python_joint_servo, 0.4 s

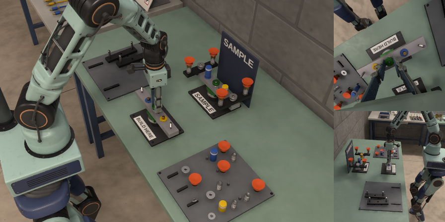R joints 24 29 41 123 -30 39 -134, 419 75 961, 0 0 -100, 14 99 0, 29. Torso joints 416. Base. Camera 32 -833 1935, 30 63 -72, 90 -43 0
arm.servo_j([0.421, 0.498, 0.721, 2.144, -0.532, 0.683, -2.333])
arm.gripper.move(0.029)
torso.move(0.416)
base.move(0.000, 0.000, 0.000)

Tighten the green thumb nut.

arm.servo_j([0.389, 0.480, 0.675, 2.149, -0.486, 0.662, -2.175])
arm.gripper.move(0.018)
